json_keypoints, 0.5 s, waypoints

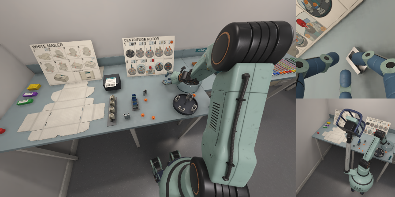R 578 -135 939, 74 24 -62, -59 -19 -78, 23, tips 0 -19 147, 16 10 146, -17 10 146. Base. Head -17 53. Camera 46 188 1477, 57 -18 -80, -29 -96 0
{"arm": {"points": [488.6, -163.8, 1013.7, 590.7, -131.3, 955.5, 565.4, -139.3, 922.3], "thumb": [0.0, -19.4, 146.6], "index": [16.2, 9.6, 146.1], "middle": [-17.1, 9.7, 146.2]}, "base": [0.0, 0.0, 0.000], "head": [-0.297, 0.927]}

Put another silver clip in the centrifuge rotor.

{"arm": {"points": [488.3, -162.0, 1006.9, 597.3, -127.8, 957.8, 558.4, -140.1, 906.5], "thumb": [0.0, -32.4, 146.6], "index": [28.2, 16.6, 146.1], "middle": [-28.1, 16.7, 146.2]}, "base": [0.0, -0.3, 0.000]}
